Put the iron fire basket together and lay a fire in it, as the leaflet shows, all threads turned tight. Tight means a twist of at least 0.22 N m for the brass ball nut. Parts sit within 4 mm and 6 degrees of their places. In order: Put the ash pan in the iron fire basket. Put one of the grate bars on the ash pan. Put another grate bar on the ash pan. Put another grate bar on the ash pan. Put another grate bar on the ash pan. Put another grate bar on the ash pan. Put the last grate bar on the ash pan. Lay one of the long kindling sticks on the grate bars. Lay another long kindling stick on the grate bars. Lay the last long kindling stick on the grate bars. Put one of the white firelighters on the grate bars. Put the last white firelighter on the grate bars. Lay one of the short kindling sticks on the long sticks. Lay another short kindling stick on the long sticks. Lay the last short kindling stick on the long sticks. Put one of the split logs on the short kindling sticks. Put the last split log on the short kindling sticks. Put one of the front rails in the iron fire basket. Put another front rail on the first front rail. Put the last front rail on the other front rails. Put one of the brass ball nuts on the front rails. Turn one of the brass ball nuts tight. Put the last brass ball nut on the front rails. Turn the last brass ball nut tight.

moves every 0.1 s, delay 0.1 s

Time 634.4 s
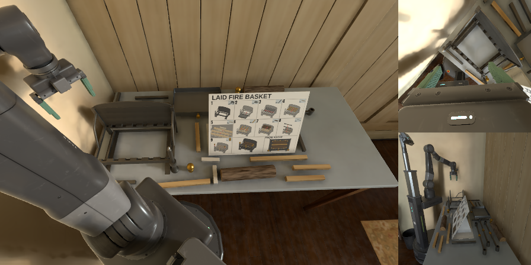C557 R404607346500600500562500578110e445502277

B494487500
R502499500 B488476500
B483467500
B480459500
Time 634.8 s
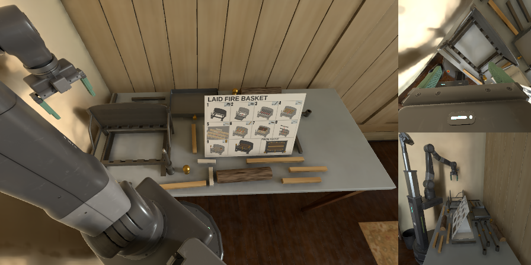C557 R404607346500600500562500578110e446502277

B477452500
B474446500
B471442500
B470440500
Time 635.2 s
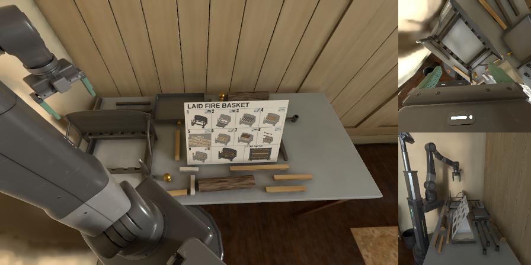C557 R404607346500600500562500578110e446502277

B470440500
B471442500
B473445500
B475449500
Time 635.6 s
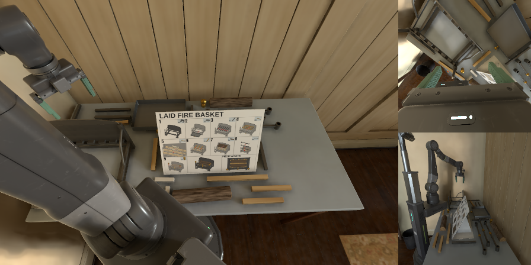C557 R404607346499600500562500578110e445502277

B478455500
B482463500
B486472500
B491482500
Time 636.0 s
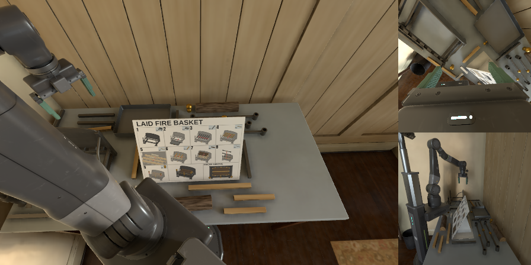C557 R403607345499600500562501578110e445502276

B496492500
hold
hold
hold
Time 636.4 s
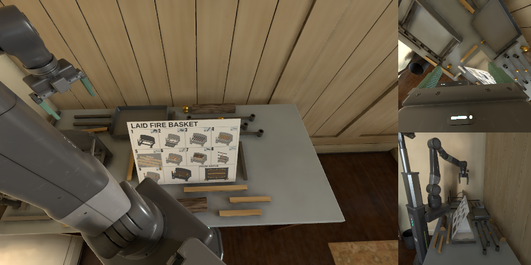C557 R404607346500600500562500578110e445502277

hold
hold
hold
R504512504500496500460
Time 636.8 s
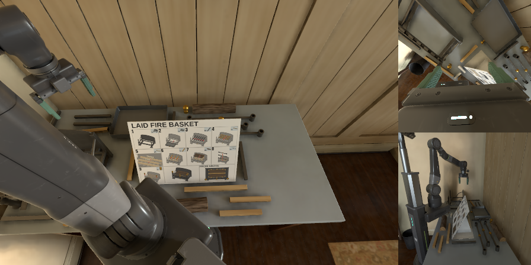C557 R404607346500600500562500578110e445502277

R508526510500491500460
R513542517500487500460
R516552521500483500500
R518558523501481500500
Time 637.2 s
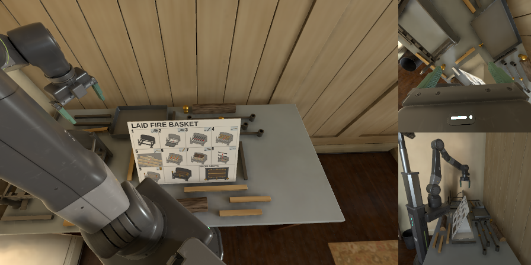C557 R409623352500600499547501588094e438505288

R519559524501481500460
R519560523501481500473
R518560523501481500500
R517560522501482500500
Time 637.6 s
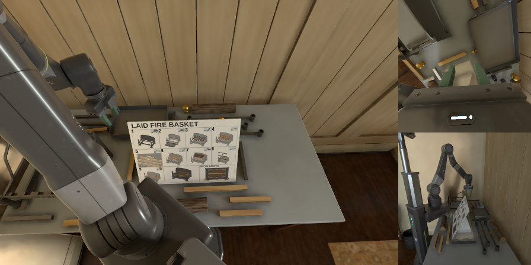C557 R417649362500600500520500598045e429515311

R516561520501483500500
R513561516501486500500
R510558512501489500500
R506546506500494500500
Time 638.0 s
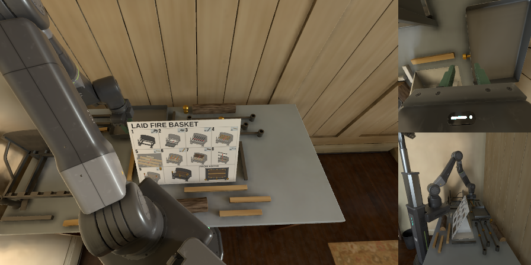C557 R422676370500600500499500600045e422532333

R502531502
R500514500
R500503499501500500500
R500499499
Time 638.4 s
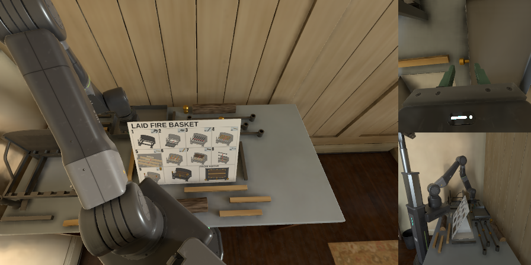C557 R423684371500600500497500600045e420539339

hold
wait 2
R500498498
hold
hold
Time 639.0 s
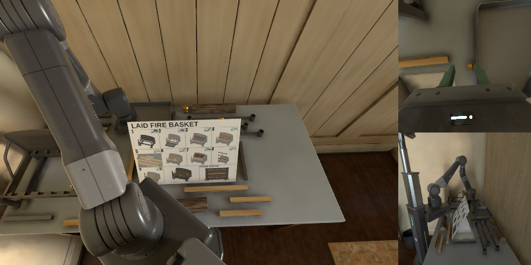C557 R423684370500600500497500600045e420538339

hold
R508504509
R515510518
R513519515
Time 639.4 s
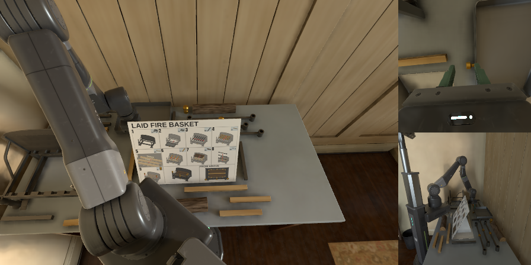C557 R426686374500600500497500600045e422541342

R506525506500499499500
R502525501
R501521499
R500512499
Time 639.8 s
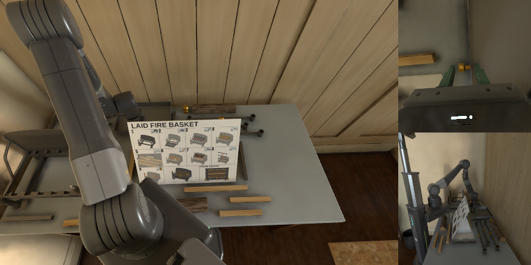C557 R428697376501600500496500600045e421550348

hold
hold
R500499499500500500460
R500499499500500500460
R500499499500500500460
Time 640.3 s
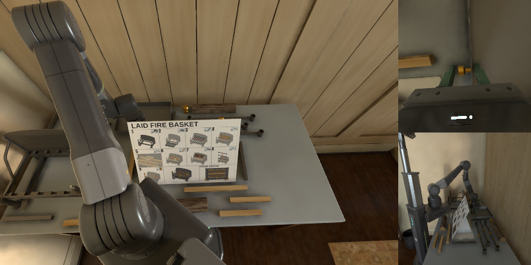C557 R427698376501600500496500600045e421551349

R501499499500500500463
hold
hold
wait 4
R500491498495500500500
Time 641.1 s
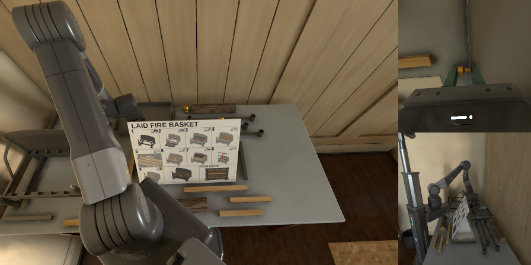C557 R428698376501600500496500600031e421551349

R500480498489501500500
R500470497483501499500
R500462496480500499500
R500457496481500499500
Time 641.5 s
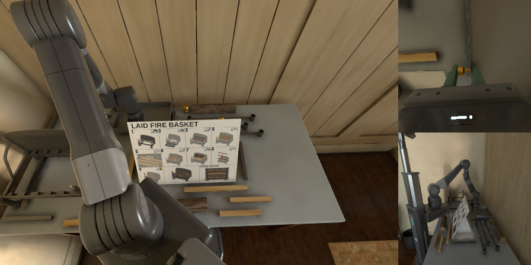C557 R428689376501598482497518598031e425546347

R500455497484500500500
R495455498
R488455494501500500500
R476458486
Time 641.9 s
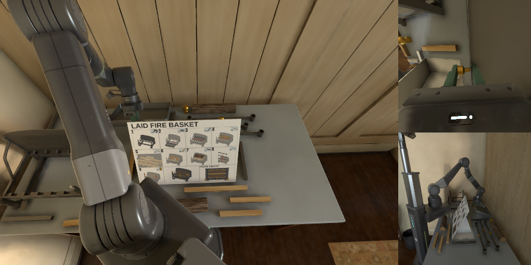C557 R426671373502593462497538593031e427538341

R466463481
R462466479
R461467478
R462467477
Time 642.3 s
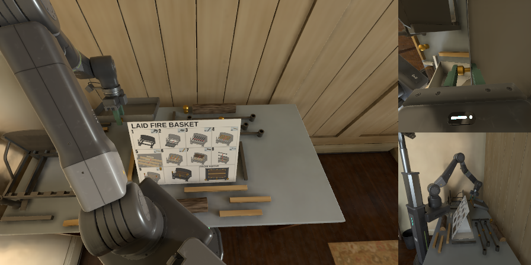C557 R412656366502593462497538593031e422529328

R462467478
R461466478
R461467478
R461467478
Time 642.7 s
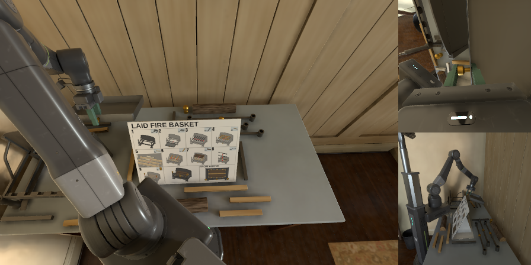C557 R395643356502593462497538593031e418522315

R462467478
R461467478
R462467478
R462467478
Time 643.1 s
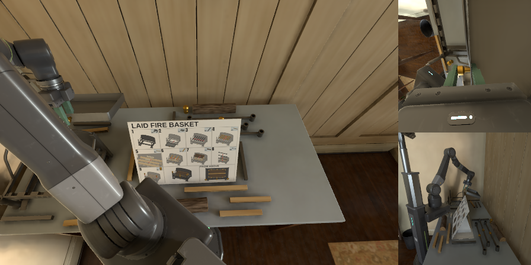C557 R379630346502593462497538593031e416517305

R462467478
R462467477
R464469474
R471475465
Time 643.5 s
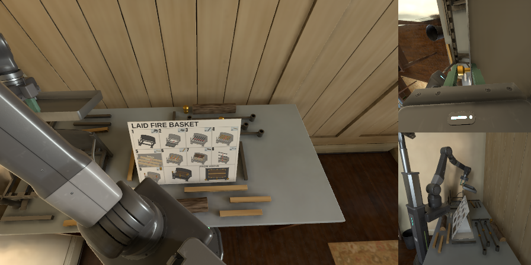C557 R362616336502593462497538593031e414515296

R480481457
R491489450
R498494448
R501497447
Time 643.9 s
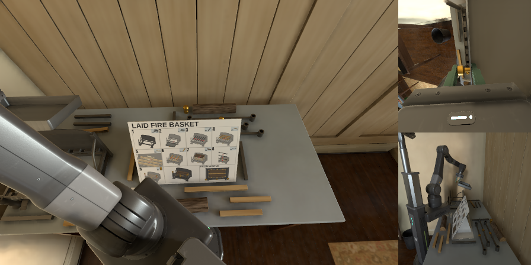C557 R355611317502593462497538593031e418511285

R502498447
R502498447
R502497447
R502497447
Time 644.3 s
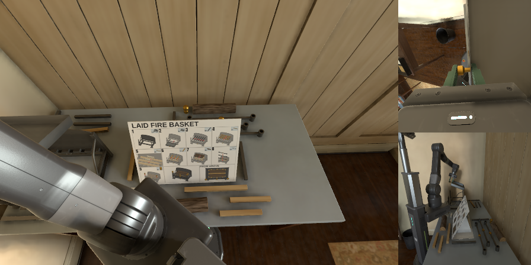C557 R355611294502593462497538592031e424507275

R502497447
R502498447
R502498448
R501497448
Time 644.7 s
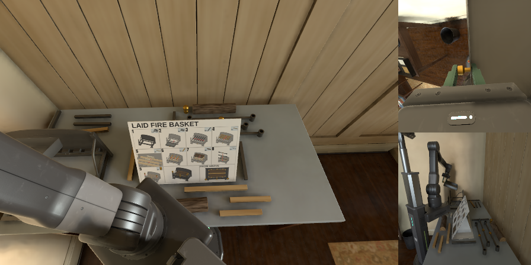C557 R355611270502593462497538592031e429505268

R501498447
R502502448
R502509452
R501524465
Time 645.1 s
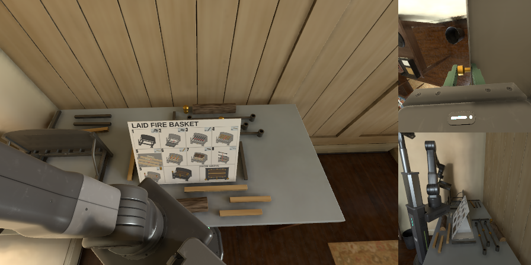C557 R356612247502592462497538592031e430504262

R501540480
R501549493
R501552500
R501552503
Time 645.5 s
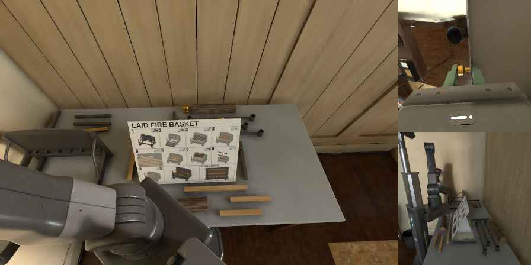C557 R356630239502592461496539592031e417509259

R501552504
R502552504
R502551503
R502545503
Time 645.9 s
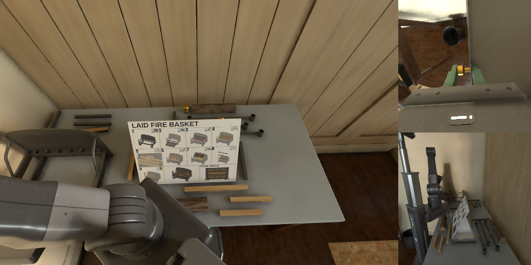C557 R356654239502592461496539592031e398519256

R502537502
R502526502
R502517502
R502507503
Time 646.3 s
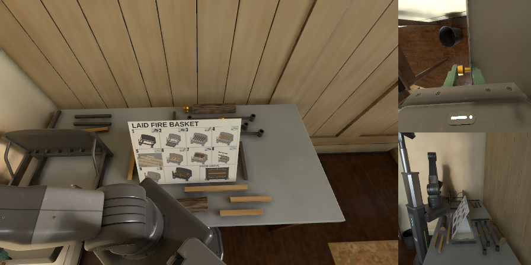C557 R356669239502592462496538592031e387528254

hold
hold
R501497501503500500500
R501498501504500500500
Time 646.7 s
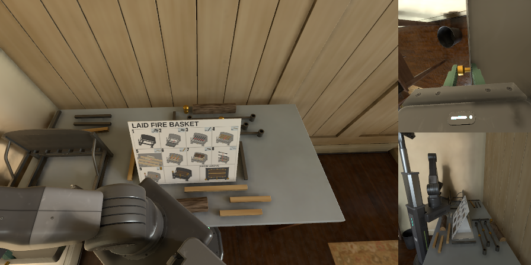C557 R356671239502593462497538592031e386528254

hold
hold
R502497501503500501500
hold
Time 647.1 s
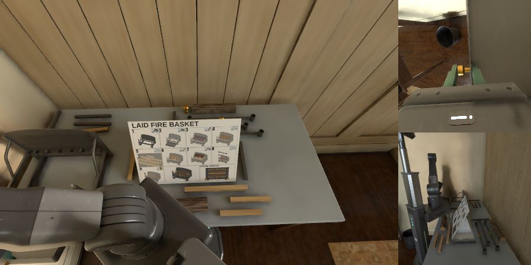C557 R356671239502593463497537593031e386528253

R502500504503500500500
R501506509
R501510513
R501511514503500500500
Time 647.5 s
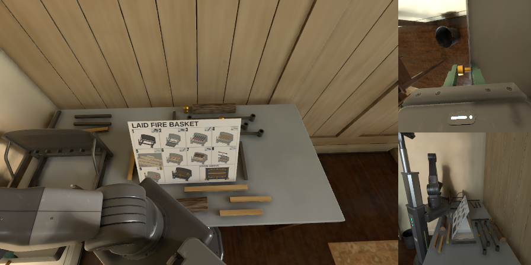C556 R356673241502593464496536593031e383530255

R501512514505500500500
R501513511507500500500
R501515513510501500500
R501517520514501500500
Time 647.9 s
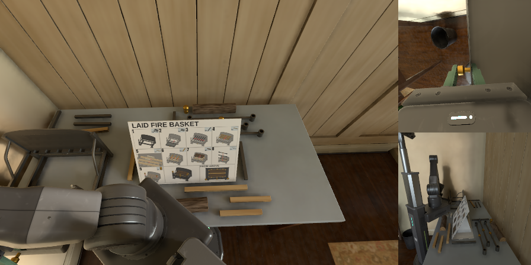C557 R356680246502595468497532595031e379534254

R502518528515500500500
R499517535514500501500
R492515543512503502500
R496512543509503500500
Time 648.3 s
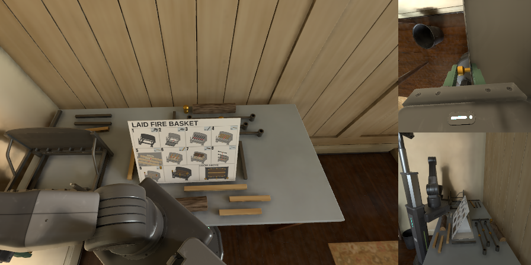C556 R355687258501599486495514599031e374540255

R500507537508501500500
R501505535507500500500
R501503531505500500500
R501501526504500500500
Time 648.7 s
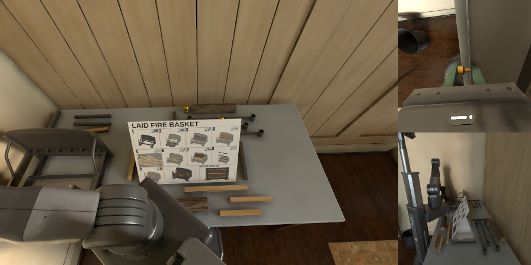C557 R355692272501600494496506600031e371543262

R501502518505500500500
R501505511507500500500
R501505505507500500500
hold
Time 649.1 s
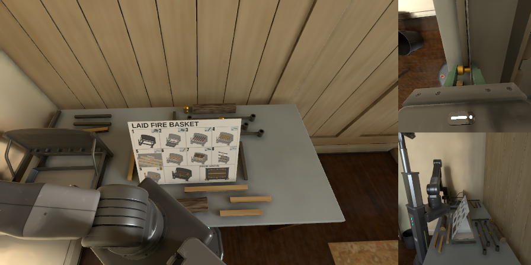C557 R355694279501600499496501600031e369546263

hold
hold
R501500502500500500510
R501500502500500500509
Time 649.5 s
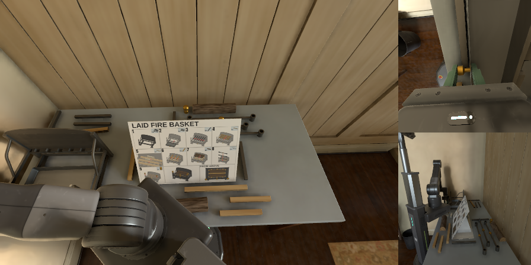C557 R355695279501600500497500600031e368546263

hold
hold
hold
hold
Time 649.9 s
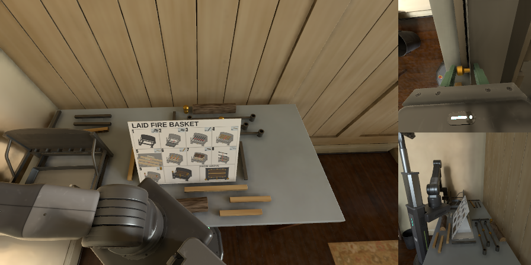C557 R354695279501600500497500600040e368546264

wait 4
R502499500
R503499501
hold
hold
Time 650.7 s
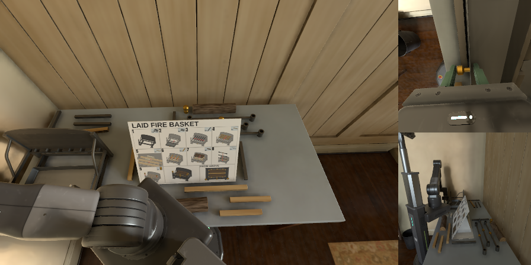C557 R355695280501600500497500600040e368546264

hold
R501487500
R501475498
R501474488
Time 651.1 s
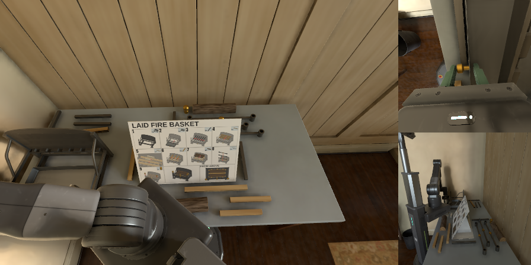C557 R355690279501600500497500600040e372542263

R499481476
R499491467
R499502466
R500518478
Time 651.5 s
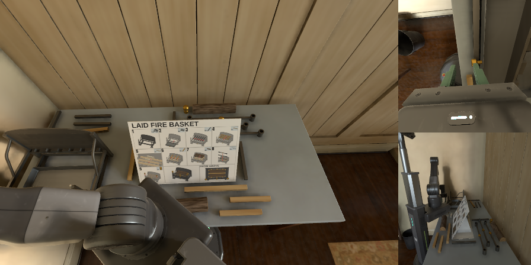C557 R354686267501600500497500600040e375538254

R501527494
R501521507
R500509514
R500502516
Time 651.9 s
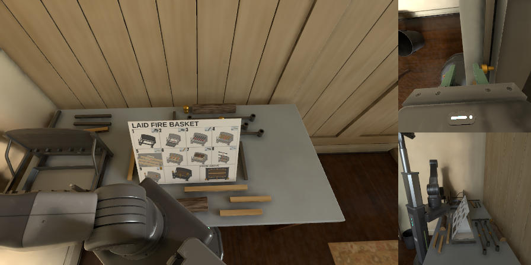C556 R354694268501600500497500600040e370545254

R501500516
R501500518
R501500518
R501500518
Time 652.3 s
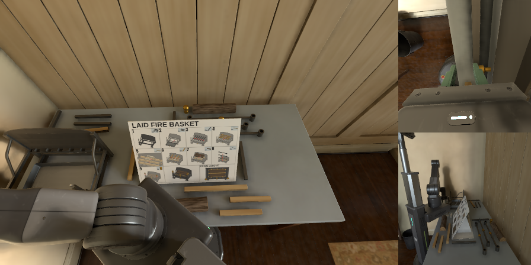C556 R354694274501600500497500600039e369546260

R501500518
R501499518
R501499517
R501499516
